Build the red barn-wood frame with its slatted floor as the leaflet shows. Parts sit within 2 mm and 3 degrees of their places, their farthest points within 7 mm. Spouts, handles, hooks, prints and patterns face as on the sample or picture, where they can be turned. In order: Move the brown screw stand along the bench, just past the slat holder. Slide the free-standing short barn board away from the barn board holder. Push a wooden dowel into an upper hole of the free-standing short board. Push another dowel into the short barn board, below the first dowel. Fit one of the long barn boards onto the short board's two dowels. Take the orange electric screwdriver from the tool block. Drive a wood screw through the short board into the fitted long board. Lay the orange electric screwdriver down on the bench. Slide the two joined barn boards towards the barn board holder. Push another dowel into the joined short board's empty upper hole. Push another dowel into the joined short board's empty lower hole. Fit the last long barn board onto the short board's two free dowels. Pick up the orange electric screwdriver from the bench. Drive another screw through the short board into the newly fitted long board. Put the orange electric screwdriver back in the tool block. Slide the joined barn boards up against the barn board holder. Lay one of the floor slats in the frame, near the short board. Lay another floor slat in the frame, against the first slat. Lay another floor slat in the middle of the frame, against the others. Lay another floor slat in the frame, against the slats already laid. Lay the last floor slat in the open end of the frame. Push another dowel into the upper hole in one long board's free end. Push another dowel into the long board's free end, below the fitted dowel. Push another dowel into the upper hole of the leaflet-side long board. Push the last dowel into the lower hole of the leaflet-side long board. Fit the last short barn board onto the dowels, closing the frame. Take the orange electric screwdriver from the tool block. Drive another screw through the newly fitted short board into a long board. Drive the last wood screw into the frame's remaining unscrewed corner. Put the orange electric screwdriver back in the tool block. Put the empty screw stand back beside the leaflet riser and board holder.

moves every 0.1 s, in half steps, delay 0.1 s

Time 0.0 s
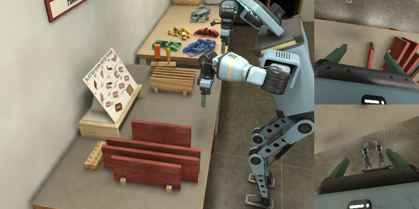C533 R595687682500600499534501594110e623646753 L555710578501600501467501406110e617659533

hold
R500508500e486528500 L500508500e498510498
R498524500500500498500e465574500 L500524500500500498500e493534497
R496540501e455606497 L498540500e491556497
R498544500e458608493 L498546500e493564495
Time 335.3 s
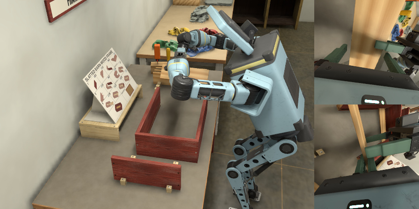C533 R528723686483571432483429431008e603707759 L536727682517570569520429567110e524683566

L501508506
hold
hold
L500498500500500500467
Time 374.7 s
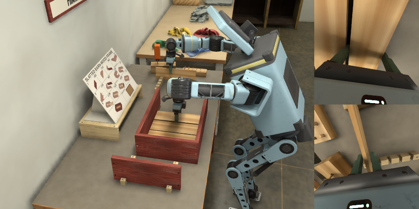C533 R517762757500600500476500403023e595707752 L525778635500600500523500597091e523686567

hold
hold
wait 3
L500500500498500500510
hold
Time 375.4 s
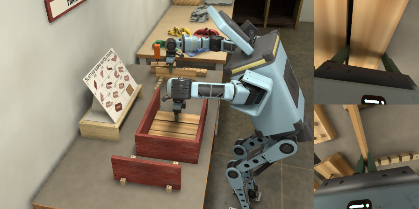C533 R518762757500600500476500403008e595707752 L525778635500600500523500597091e523686567

hold
L500500500
R500496500
R500488500
R500472500 L500494502
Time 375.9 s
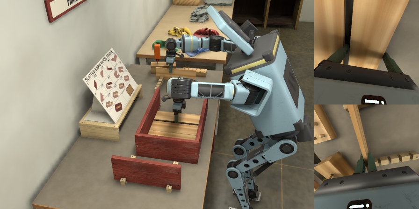C533 R518762757500600500476500403008e595707752 L525778635500600499523501597101e523686567

R500454498 L501480504
R502444488496500501500 L501460506502500500509
R505446469490500502500e503476508 L503438506506500499500
R509450444484500503500e510480513 L505426519514500498500
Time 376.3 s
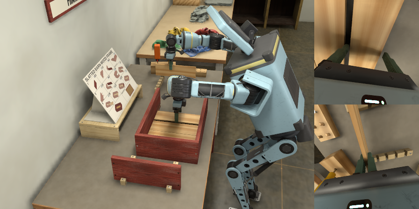C533 R518753756499600498475498403008e595703753 L525774635500600499523501597101e524683566

R513458419476500504500e517494516 L508426537521500494500
R515462406471500507500e521504519 L512428551527500494500
R516464400467498507500e519508517 L514428559531500493500
R518462396467498507500 L514428563535500492500
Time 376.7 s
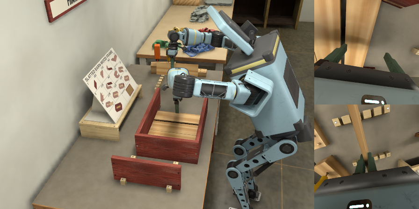C533 R520743740495598483476482405008e599701756 L527758643503599514523485596110e526678561

R516462398467500507500 L512430561535500492500
R516462398467500507500 L514430559533500493500
R516462398467500507500 L514428559533500493500e503496493
R516462398467500507500e505516503 L514426559535500492500e501498496
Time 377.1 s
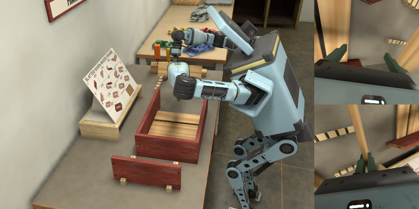C533 R523736721490592462478461411008e602704759 L530744655508593536522463590110e526678558

R516462398467500507500e502516500 L514424559535500492500e502500500
R515462404469500507500e500518498 L511430555531500493500
R513468419472500504500e497518496 L510442547527502494500
R510474438478500504500 L508456535521502494500
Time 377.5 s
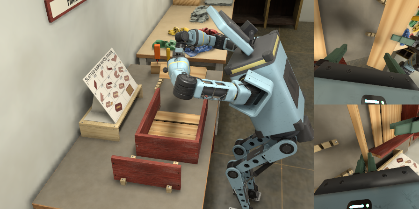C533 R527727696485578440481438424008e602708759 L533726669514579560518438576110e527677558

R506484461487498504500 L506472521514500498500
R503490479492498503500 L504484512
R501496492 L503494504502500500500
hold
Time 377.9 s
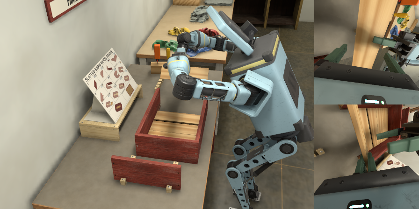C533 R528723686483570431484429431008e602711758 L534719674516571568517430569110e526678559

hold
L500502500
hold
L498502500
L498502500
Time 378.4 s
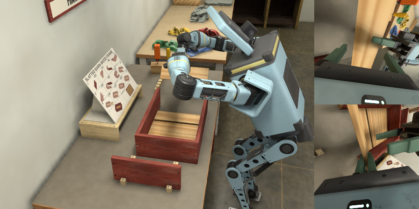C533 R528723686483570431484429432008e602711758 L534719675517571569517429569110e526678559

hold
hold
L501504504
L503508508
L504514513
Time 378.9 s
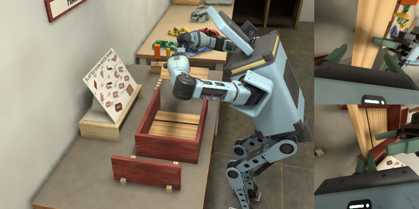C533 R528723686483570431484429432008e602711758 L534720675517571569517429569110e526679559

L505518517
L504524524
L506526525
L506524525
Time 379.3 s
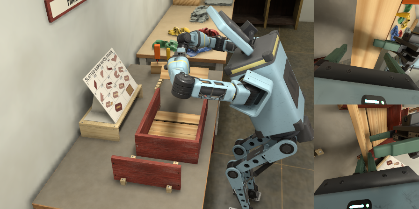C533 R528723686483570431484429432008e602711758 L536724680517571569517429569110e525680563

L504522522500500498500
L502516514
L503508508
L503502504
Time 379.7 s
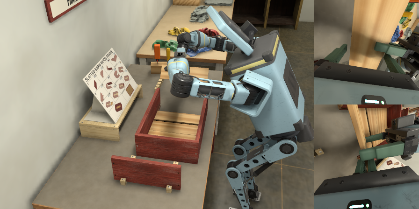C533 R528723686483570431484429432008e602711758 L536728683517571569516429569110e524681568

hold
hold
L498500500500500500467
hold
L500500500
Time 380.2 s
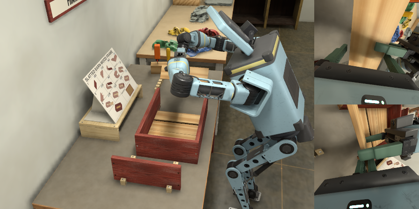C533 R528723686483570431484429432008e602711758 L536729684517571569516429569102e524681569

hold
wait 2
R500500500500500500516
hold
hold
